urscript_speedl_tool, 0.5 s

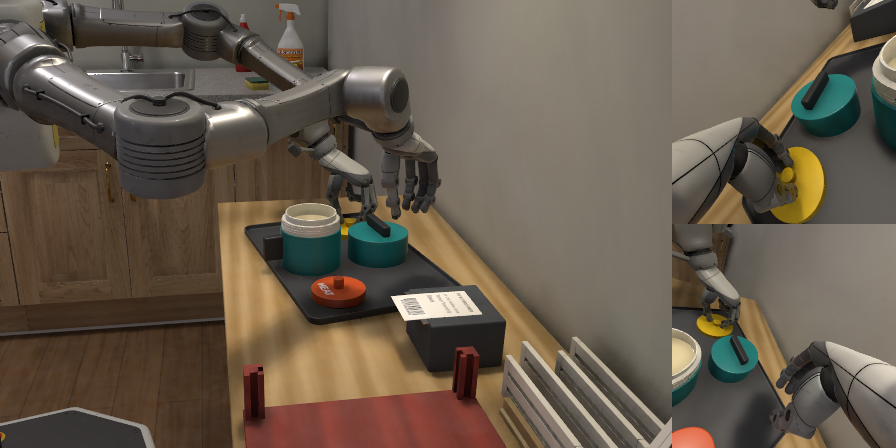R 118 384 1111, 0 100 0, 62 0 78, 30, tips 15 28 134, 25 73 135, 6 74 135, -11 74 131. L 37 509 1387, 0 100 0, -98 0 19, 22, tips 15 -30 134, 26 -68 136, 7 -69 135, -11 -43 72. Camera 541, 0 35 94, 100 -1 0

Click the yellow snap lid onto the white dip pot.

speedl(in_tool([0.000, 0.000, 0.000, 0.00, 0.00, 0.00]), a=5) # right
rq_move(182) # right
set_thumb([0.000, 0.000, 0.000]) # right
set_index([0.000, 0.000, 0.000]) # right
set_middle([0.000, 0.000, 0.000]) # right
set_ring([0.000, 0.000, 0.000]) # right
speedl(in_tool([0.001, 0.001, 0.001, 0.00, 0.00, 0.00]), a=5) # left
rq_move(254) # left
set_thumb([0.002, -0.021, -0.005]) # left
set_index([-0.001, 0.013, -0.004]) # left
set_middle([-0.002, 0.011, -0.004]) # left
set_ring([0.000, 0.000, -0.004]) # left
